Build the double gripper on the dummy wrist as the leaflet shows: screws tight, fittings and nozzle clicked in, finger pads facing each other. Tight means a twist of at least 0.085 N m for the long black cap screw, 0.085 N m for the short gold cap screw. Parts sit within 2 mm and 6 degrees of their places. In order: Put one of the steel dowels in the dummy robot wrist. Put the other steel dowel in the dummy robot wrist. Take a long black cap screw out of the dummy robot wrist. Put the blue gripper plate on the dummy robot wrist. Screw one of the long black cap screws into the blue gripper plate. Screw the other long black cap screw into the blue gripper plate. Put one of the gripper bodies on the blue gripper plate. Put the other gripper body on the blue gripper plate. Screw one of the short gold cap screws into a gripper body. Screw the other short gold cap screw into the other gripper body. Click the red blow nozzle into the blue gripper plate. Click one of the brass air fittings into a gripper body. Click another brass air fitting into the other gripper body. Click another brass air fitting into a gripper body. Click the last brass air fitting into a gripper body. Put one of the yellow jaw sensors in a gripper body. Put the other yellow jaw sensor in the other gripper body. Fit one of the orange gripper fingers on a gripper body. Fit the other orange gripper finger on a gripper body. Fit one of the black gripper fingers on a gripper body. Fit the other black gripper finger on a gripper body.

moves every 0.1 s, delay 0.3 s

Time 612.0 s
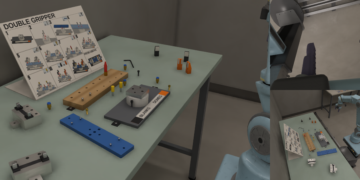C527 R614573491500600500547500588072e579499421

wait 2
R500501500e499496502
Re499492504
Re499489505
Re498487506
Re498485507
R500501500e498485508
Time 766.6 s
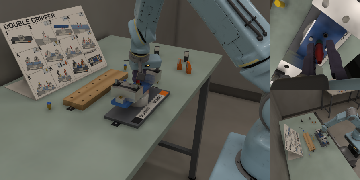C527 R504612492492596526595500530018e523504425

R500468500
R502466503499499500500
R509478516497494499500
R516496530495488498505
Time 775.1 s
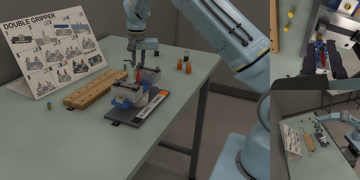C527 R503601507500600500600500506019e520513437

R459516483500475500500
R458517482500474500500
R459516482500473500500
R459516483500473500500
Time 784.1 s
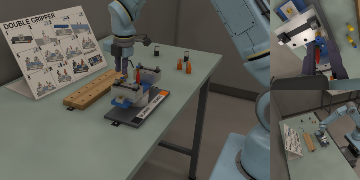C527 R493599481500600500427500568019e537498434

hold
B500495500
B500486500
R501500501 B500475500
B500465500
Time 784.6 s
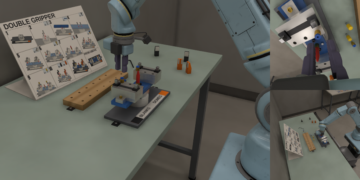C527 R493599481500600500427500568019e537498434

B500456500
B501449501
B501444501
B500440500
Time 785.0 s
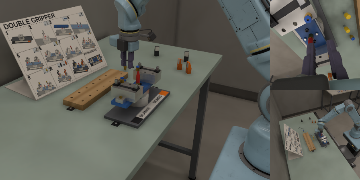C527 R500598494500600500427500568019e544498447

B500437500
B500435500
B500435501
B500437501
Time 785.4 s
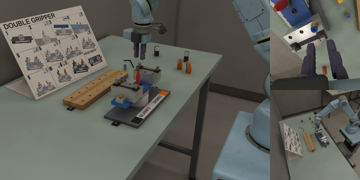C527 R511598514500600500427500568019e553498463

B500442500
B501448500
B501455500
B499463500
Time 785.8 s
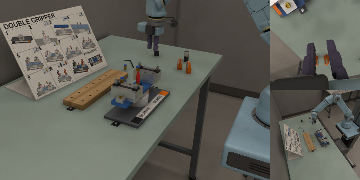C527 R525598541500600500427500568019e569498494

B499471500
B501480501
B501491501
hold
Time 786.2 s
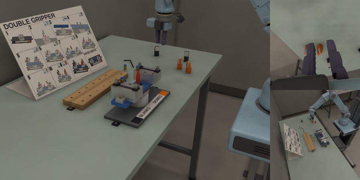C527 R533598555500600500427500568019e575498507

hold
hold
hold
hold
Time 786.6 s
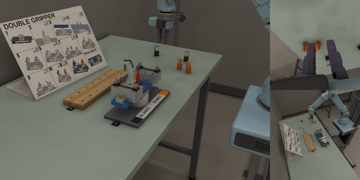C527 R534598558500600500427500568019e578498511

hold
R491506503500501500504
R481513506500502500500
R470522509500503500500
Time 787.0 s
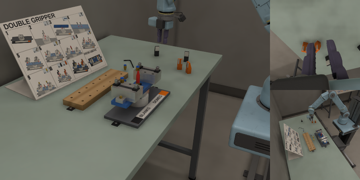C527 R533598558500600500427500568019e578498511

R461528511500504500500
R456531513500505500500
R455532514500505500500
R457531514500504500500
